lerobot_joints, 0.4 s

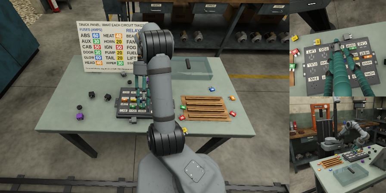R joints -44 33 37 86 -33 120 115, 387 190 85, -65 0 -76, -42 83 37, 39. Torso joints 621. Base. Head 2 54. Camera 13 172 646, 59 2 -81, 3 -100 0
{"j1.pos": -43.7, "j2.pos": 32.5, "j3.pos": 37.1, "j4.pos": 86.3, "j5.pos": -33.3, "j6.pos": 119.6, "j7.pos": 114.5, "grip.pos": 30, "t1.pos": 621.5, "forward.pos": 0.0, "left.pos": 0.0, "turn_left.pos": 0.0, "pan.pos": 1.7, "tilt.pos": 53.7}

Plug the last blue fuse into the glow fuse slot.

{"j1.pos": -33.8, "j2.pos": 26.8, "j3.pos": 31.3, "j4.pos": 89.3, "j5.pos": -36.1, "j6.pos": 117.9, "j7.pos": 77.0, "grip.pos": 36, "t1.pos": 621.4, "forward.pos": 0.0, "left.pos": 0.2, "turn_left.pos": 0.0, "pan.pos": 1.6, "tilt.pos": 53.7}
